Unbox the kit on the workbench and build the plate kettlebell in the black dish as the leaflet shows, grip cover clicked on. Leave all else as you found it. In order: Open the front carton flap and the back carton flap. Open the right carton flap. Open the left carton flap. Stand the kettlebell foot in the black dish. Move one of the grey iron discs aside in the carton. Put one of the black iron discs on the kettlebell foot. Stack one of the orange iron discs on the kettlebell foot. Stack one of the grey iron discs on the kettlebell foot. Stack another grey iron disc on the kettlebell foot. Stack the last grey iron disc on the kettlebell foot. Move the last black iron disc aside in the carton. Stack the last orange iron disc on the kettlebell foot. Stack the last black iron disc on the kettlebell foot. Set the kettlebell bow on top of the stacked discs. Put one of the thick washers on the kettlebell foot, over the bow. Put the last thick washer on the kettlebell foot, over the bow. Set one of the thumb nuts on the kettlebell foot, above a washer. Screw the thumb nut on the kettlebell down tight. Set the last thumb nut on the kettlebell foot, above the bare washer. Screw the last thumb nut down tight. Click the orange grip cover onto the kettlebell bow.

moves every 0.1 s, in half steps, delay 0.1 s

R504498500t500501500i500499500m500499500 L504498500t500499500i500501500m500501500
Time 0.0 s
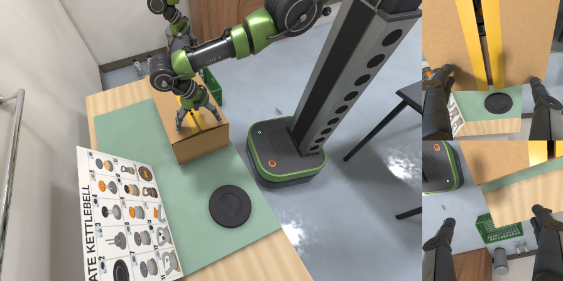C557 R461642475500600500402500481126t500425646i512574647m488574647e524556487 L482642366500600500598500519126t500575645i512426647m488426647e544556378

R500494500t500509500i500491500m500491500 L495492506500502502500t500491500i500509500m500509500
R494490501500500502500t500512500i500488500m500488500 L481482512501504506500t500488500i500512500m500512500
R486484503497500506500t500511499i500489499m500489499 L457462528505510515500t500489500i500511500m500511500
R476478504495500510500t500510499i500490499m500490499 L431442544506516521500t500489500i500511500m500511500
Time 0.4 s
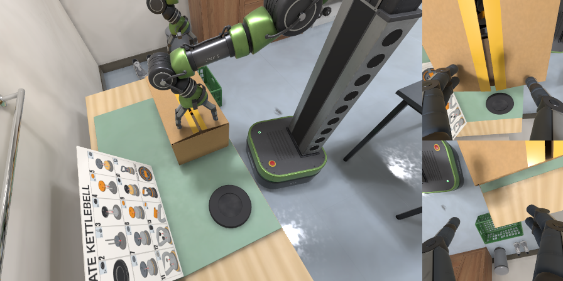C557 R460642475500600500402500481111t500435646i512563647m488563647e523555487 L480641367498600500598501518112t500565646i512436647m488436647e544556379

R465470505495500512500t500511500i500489500m500489500 L412422562507524529500t500489500i500511500m500511500
R457462506495498514500t500512500i500488500m500488500 L396404578509530533500t500489500i500511500m500511500
R451458505494498516500t500512500i500488500m500488500 L391392590510532537500t500489500i500511500m500511500
R451456507494498516500t500505500i500496500m500496500 L390382598510534537500t500500499i500500499m500500499
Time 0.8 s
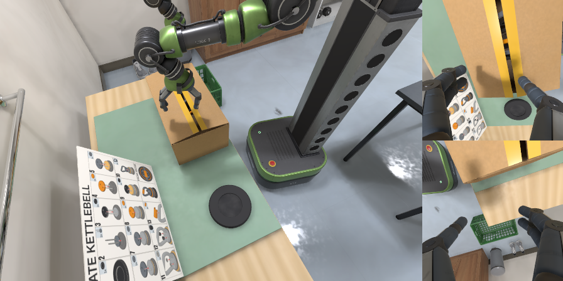C557 R454637475493600497402493481084t500449645i512550647m488550647e522555488 L464629377483598506599516505086t500552646i512449647m488449647e542554382

R453456507494500516500t500517499i500487500m500487500 L402382599510532537500t500490500i500508500m500508500
R457458508494500516500t500504500i500497500m500497500 L416386596511530535500t500496500i500504500m500504500
R465466505497500514500t500515498i500487499m500487499 L436404582509526529500t500495500i500505500m500505500
R476474504497498510500t500495500i500502500m500502500 L456426564506520521500t500489499i500509500m500509500
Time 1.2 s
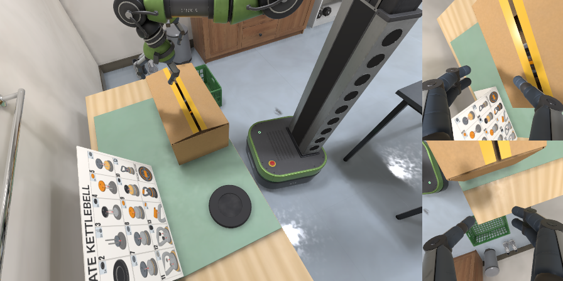C557 R445631476485599494403484481063t500460645i512541647m488541647e521554489 L448610394466593516593536489072t500545646i512456647m488456647e538550388

R486482501 L474452540505514513500t500478496i500517498m500517498
L488474521t500502500i500499500m500499500
R500494500i500503500m500503500 L497490506502502504500
hold
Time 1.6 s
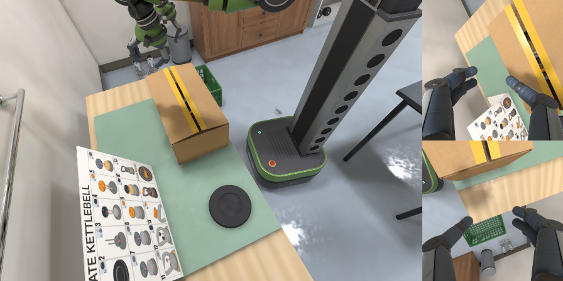C557 R442628477482598493404481480068t500456645i512542647m488542647e520553489 L442602401461590521589543483055t500535645i512463646m488463646e536548391

hold
L504498498500500500500
hold
hold
R506496499
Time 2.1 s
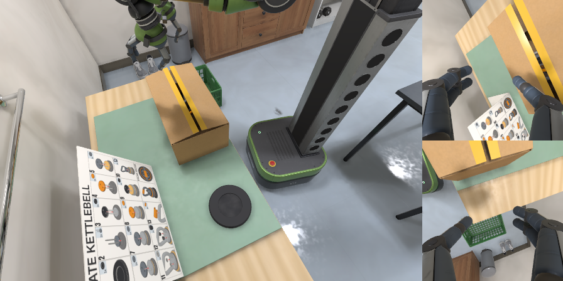C557 R442628477482598493404481480069t500456645i512543647m488543647e520553490 L442602401460589521588544483069t500544646i512457647m488457647e536548391

R508496499
hold
hold
hold
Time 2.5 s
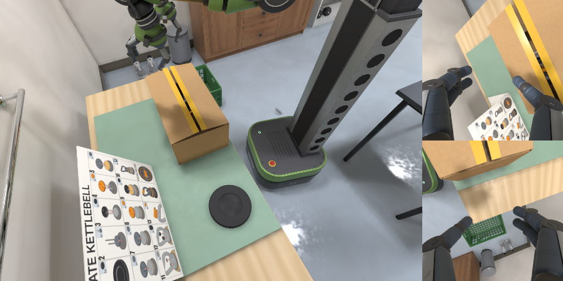C557 R443628477482598493404481480069t500456645i512543647m488543647e521553490 L442602401460589521588543483069t500544646i512457647m488457647e536548391

hold
B502502501
B506510505
B513520511
B520531517
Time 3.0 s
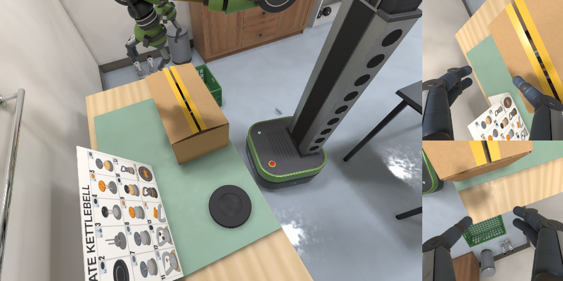C557 R442628475482598492404481480069t500456645i512543647m488543647e520553487 L442602399460589520589543483069t500544646i512457647m488457647e536548389

B526540522
B530548526
B533553529
B535556531
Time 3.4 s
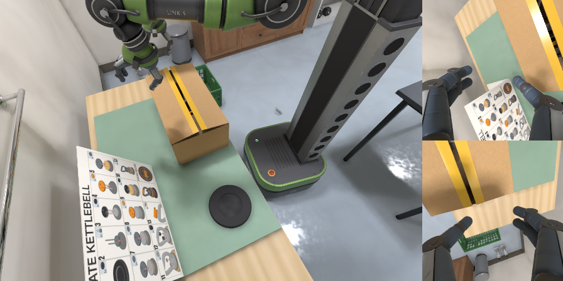C557 R434628446482598492405481474069t500456645i512543647m488543647e511553464 L438602370459589518589543489069t500544646i512457647m488457647e532548367

B535557531
B534555530
B532550527
B528544524
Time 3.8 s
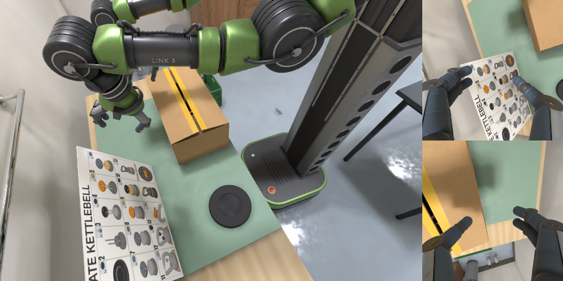C557 R426628404483598490408481466069t500456645i512543647m488543647e501554429 L437602329457589515590543497069t500544646i512457647m488457647e531548334

B523536520
B517526515
B510515509
hold
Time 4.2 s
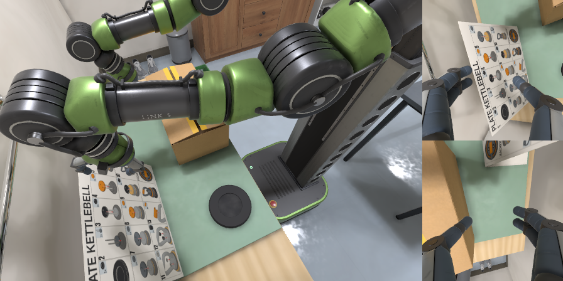C557 R422628374484598490410481460070t500456645i512543647m488543647e496554405 L438603299457589513590543502069t500544646i512457647m488457647e532548312

hold
hold
R502498502
hold
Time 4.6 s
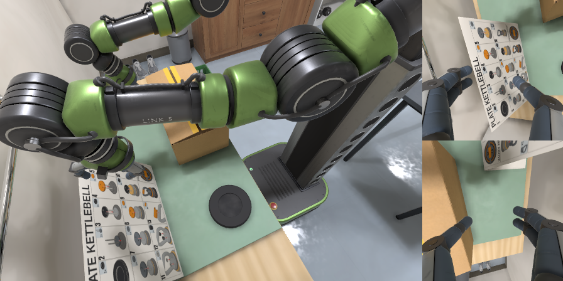C557 R422628374484598489410481460070t500456645i512543647m488543647e495554403 L438602299456589512590544502069t500544646i512457647m488457647e532548310

hold
hold
hold
hold
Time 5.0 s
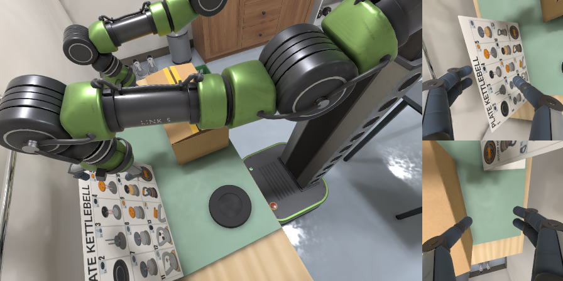C557 R421628372484598489411481460070t500456645i512543647m488543647e495553402 L438602298457589512590543503069t500544646i512457647m488457647e531548310

hold
hold
hold
hold
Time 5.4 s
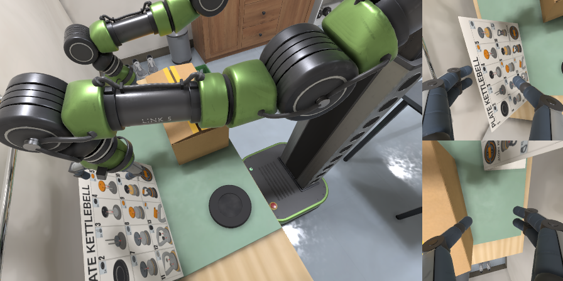C557 R422628373484598489410481460070t500456645i512543647m488543647e495553402 L438602299457589512590543503069t500544646i512457647m488457647e531548310

R502500504496496500500 L505504507500504502500
R499500514492490501500 L508510517502508502500
R493502529484482502500 L515520536502516504500
R488504543476472504500 L519528552501522508500
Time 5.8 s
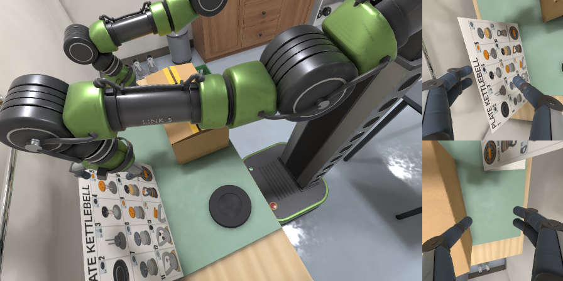C557 R421628373484598487411480458070t500456645i512543647m488543647e495554403 L438603299456589513590544501069t500544646i512457647m488457647e532549310

R486504557469464505500 L526536567501530510500
R488504565467458507500 L531542573503534510500
R493502572467456509500 L537544576503536510500
R497500576469454511500 L541544576503538510500
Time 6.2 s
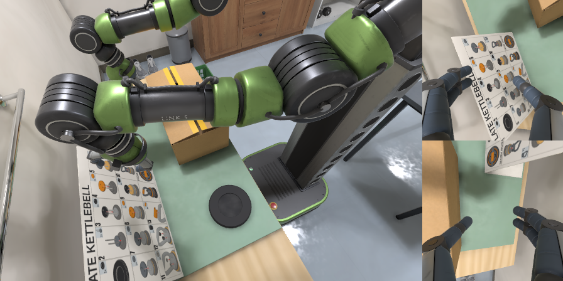C557 R419629381486594470420471447070t500456645i512543647m488543647e496557410 L441608309455587520587548488069t500544646i512457647m488457647e537555314

R504500581471452513500 L545544577503538510500
R508498585472450515500 L549542575503538510500
R515498588474450516500 L551540573503538512500
R521498591476450516500 L555538572503538510500
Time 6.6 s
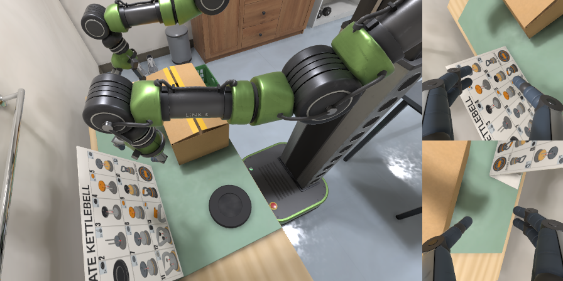C557 R418629393491586450439456434070t500456645i512543647m488543647e498561420 L448616322455584531580553471069t500544646i512457647m488457647e545563319

R527498593478450516500 L557536570501538510500
R533498598482450518500 L562534566501538510500
R538500600484448519500 L566532565501538510500
R542502605488448519500 L568530563501540510500
